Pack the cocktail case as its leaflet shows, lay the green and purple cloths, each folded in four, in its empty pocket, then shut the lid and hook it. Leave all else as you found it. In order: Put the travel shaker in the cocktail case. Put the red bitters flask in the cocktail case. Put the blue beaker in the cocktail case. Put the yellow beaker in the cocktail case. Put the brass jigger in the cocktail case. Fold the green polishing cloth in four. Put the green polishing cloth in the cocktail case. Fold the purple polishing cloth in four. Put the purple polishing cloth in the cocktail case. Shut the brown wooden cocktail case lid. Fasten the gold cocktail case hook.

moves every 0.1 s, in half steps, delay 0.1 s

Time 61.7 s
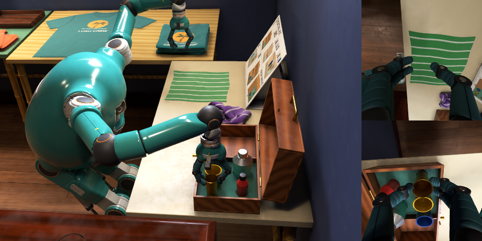C534 R510729497500600500401500514032t500475645i512524646m488525647e437684485 L489712712500600500599500486035t500527645i512474646m488474646e429677751

R500512500
R500510500
R500510500
R500512500
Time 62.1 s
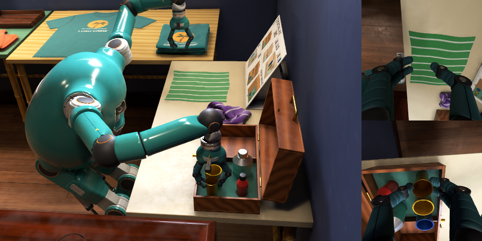C534 R510731497500600500401500514032t500475645i512524646m488525647e437684485 L489712712500600500599500486035t500527645i512474646m488474646e429677751

R500512500
R500510500
R500510500
R500510500
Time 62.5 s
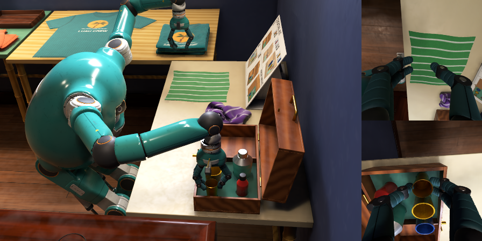C534 R510734497500600500401500514032t500475645i512524646m488525647e437685485 L489712712500600500599500486035t500527645i512474646m488474646e429677751

R500510500
R500512500
R500512500
R500510500
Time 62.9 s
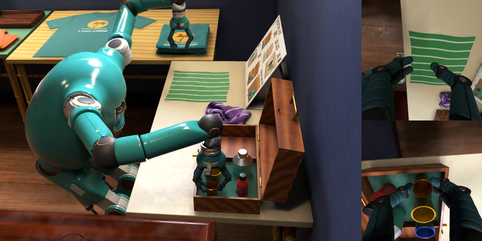C534 R510736497500600500401500514032t500475645i512524646m488525647e437686484 L489712712500600500599500486035t500527645i512474646m488474646e429677751

R500506500
R500506500
hold
hold
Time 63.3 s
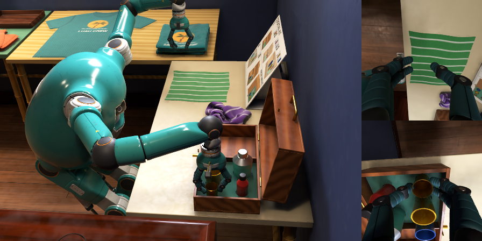C534 R510737497500600500401500514032t500475645i512524646m488525647e436686484 L489712712500600500599500486035t500527645i512474646m488474646e429677750

R500500500
hold
hold
hold
R500500500
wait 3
Rt500513496i500492498m500489497 L504506501
R500498500t500506498i500496499m500495499 L510514502
R500488500t500499500i500501500m500501500 L520524507
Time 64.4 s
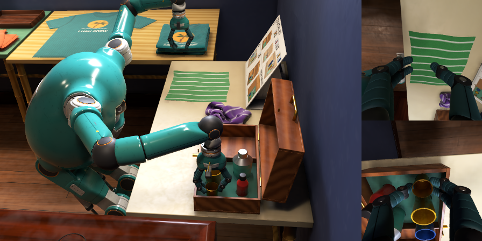C534 R510737497500600500401500514032t500475645i512524646m488525647e437686484 L489712712500600500599500486035t500527645i512474646m488474646e429677750

R499474502t500498500i500502500m500502500 L526534508
R498454513t500497500i500503500m500503500 L531540507
R497444529t500501500i500499500m500499500 L533542508500502500500
R497456557m500499500 L533542508
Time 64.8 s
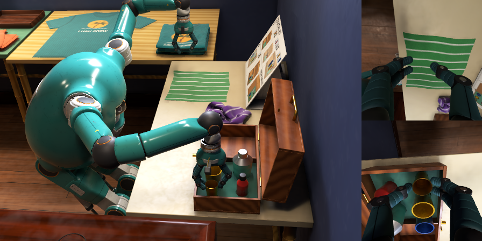C534 R510733497500600500401500514037t500473645i512526646m488527647e437685485 L494718713500600500599500486035t500527645i512474646m488474646e431676750

R496476580t500501500i500499500 L533542508
R494490596m500499500 L533542508
R494498603i500501501 L532540510
R495500609 L531540507501502498500
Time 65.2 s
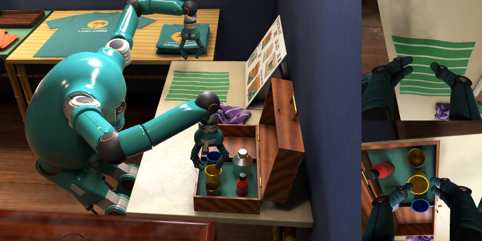C534 R509725514500600500401500514035t500473645i512525646m488527647e441683487 L502728715500600500599500485035t500527645i512474646m488474646e436676749

R495500609e544498528 L531542507
R495500606e545492534 L531540507
R495502606 L529536508500500500500
R493504608 L521528508
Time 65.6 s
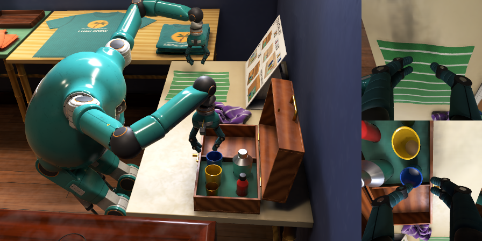C534 R509725537500600500401500514036t500473645i512526647m488526647e450683493 L509737717500600500599500484035t500527645i512474646m488474646e441677748

R495502609 L517516504
R495508606 L506510502
R495510606
R495510609502502501500
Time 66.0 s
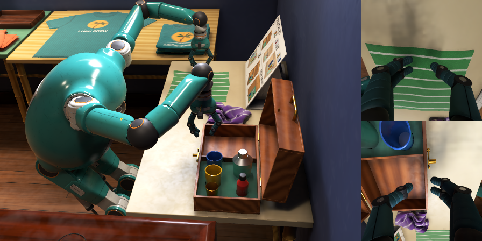C534 R507726560500600500401500514036t500473645i512526647m488526647e462683503 L512742718500600500599500484035t500527645i512474646m488474646e444678748

R496510607
R495510606
R495510606501500498500
R495510606
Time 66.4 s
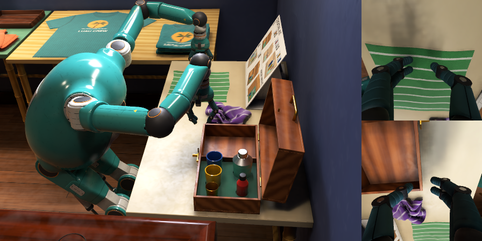C534 R506728583499600500401499515036t500473645i512526647m488526647e473684518 L512742718500600500599500485035t500527645i512474646m488474646e444678748

R495512606e533494586
R493510608
R495510609
R495512606
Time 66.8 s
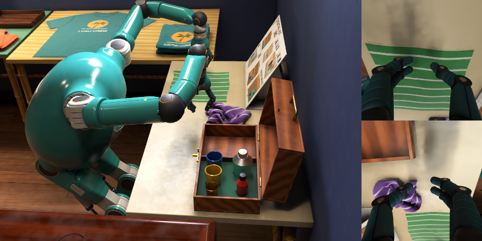C534 R506730606500600500401500515036t500473645i512526647m488526647e481683537 L512741718500600500599500485035t500527645i512474646m488474646e444677748

R493510608
R493510608
R495510606
R496514604502500501500
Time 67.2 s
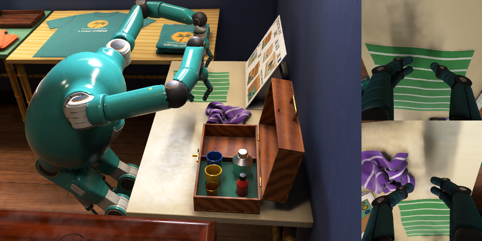C534 R505733630500600500401500515036t500473645i512526647m488526647e483683558 L512742718500600500599500485035t500527645i512474646m488474646e444678748

R494520603
R494528596
R495534584
R497532564501502498500
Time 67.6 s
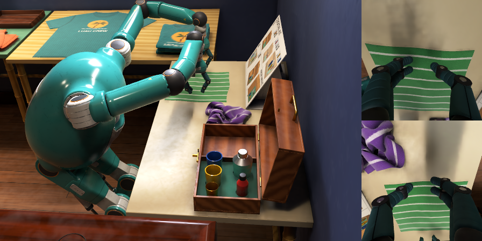C534 R504737651499600500401499515036t500473645i512526647m488526647e480685581 L512742718500600500599500485035t500527645i512474646m488474646e444678748

R499524540
R501512520
hold
R500498500
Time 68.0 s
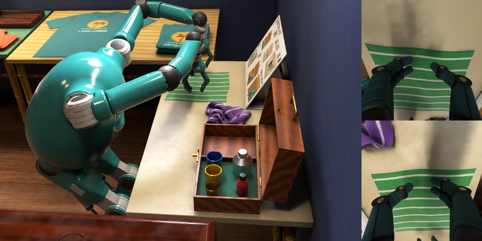C534 R503742661499600500401499516036t500473645i512526647m488526647e477688591 L512742718500600500599500485035t500527645i512474646m488474646e444678748

hold
hold
hold
R500506500 L500506500
R500516500 L500516500
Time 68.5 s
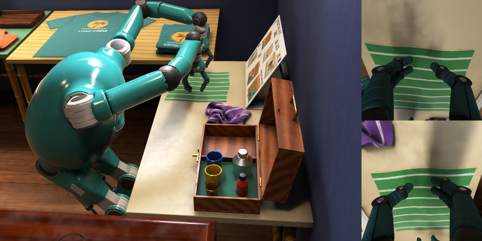C534 R503742661500600500401500516036t500473645i512526647m488526647e477688591 L512742718500600500599500485035t500527645i512474646m488474646e444678748

R498526499 L501528498
R497536500 L501540498
R497538500 L501540498
R497532500 L500534500
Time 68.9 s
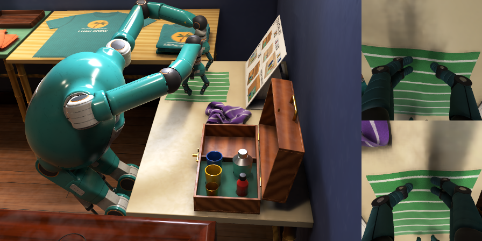C534 R503747661500600500401500516036t500473645i512526647m488526647e477690591 L512747717500600500599500485035t500527645i512474646m488474646e445678748

R498522499 L500522500
R498512499 L500514500
R500508500
R502508501 L500508500
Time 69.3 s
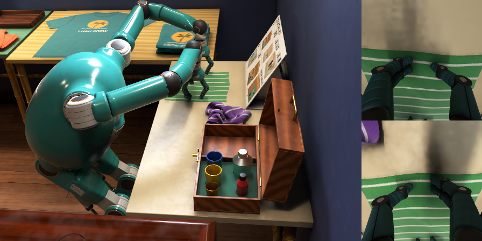C534 R502752661500600500401500516036t500473645i512526647m488526647e478693590 L512751717500600500599500485036t500527645i512474646m488474646e445679748

R503508500i500501500 Lt500501501
R503508500
Li500500501
Lm500500501
hold
Ri500501501 Li500499501m500499501
Rt500499501 L502508501
R503506500t500504500i500496500m500495500 L502506501t500495500i500505500m500505500
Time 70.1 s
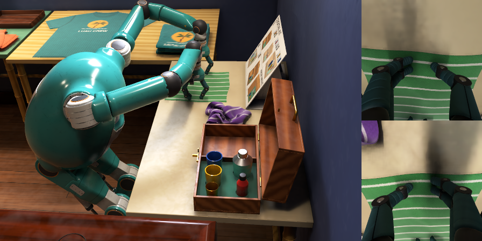C534 R502752661499600501401499516035t500473645i512526646m488526647e478693590 L512751717500600500599500485035t500527646i512474646m488474647e445679748

hold
Rt500505500i500495500m500495500 Lt500495500m500505500
Rt500505500i500496500m500495500 L500506500t500495500i500505500m500505500
Rt500505500i500496500m500495500 Lt500495500m500505500
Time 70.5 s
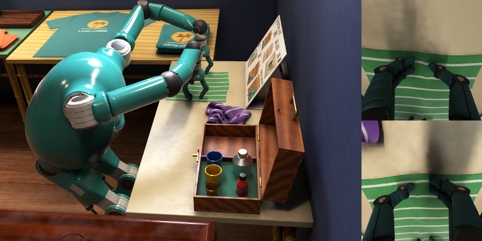C534 R502752661499600501401499516030t500476645i512523646m488522647e478693590 L513751717500600500599500485028t500523646i512478646m488478647e445679748

Rt500505500i500496500m500495500 Lt500495500i500504500m500505500
Rt500504500i500496500m500495500 Lt500495500i500504500m500505500
Rt500504500m500495500 L499508502t500495500i500504500m500505500
Rt500504500i500497500m500495500 Lt500495500i500504500m500505500
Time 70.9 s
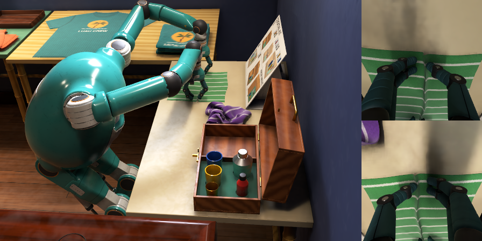C534 R502752661500600501401500516018t500482645i512518646m488516646e478693590 L513751717500600500599500484017t500517645i512483646m488484646e445679748

Rt500504500i500497500m500496500 Lt500495500i500504500m500504500
Rt500504500i500497500m500496500 Lt500496500i500504500m500504500
Rt500504500i500497501m500496500 L499506502t500496500i500504500m500504500
R500506500t500504500i500497501m500496500 Lt500496500i500504500m500504500
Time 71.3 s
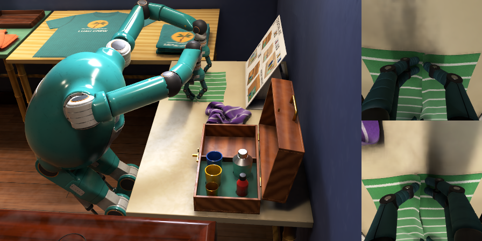C534 R503752661500600501401500516010t500486645i512515646m488512646e478693590 L513751717501600500599499484007t500512645i512487646m488488646e445679748

Rt500504501i500497501m500496501 Lt500496500m500504500
Rt500504500i500496500m500496500 Lt500496500i500504500m500504500
Rt500504500i500496500m500495500 L502508501t500496500m500505500
Rt500505500i500495500m500494500 Lt500501500i500504500m500505500
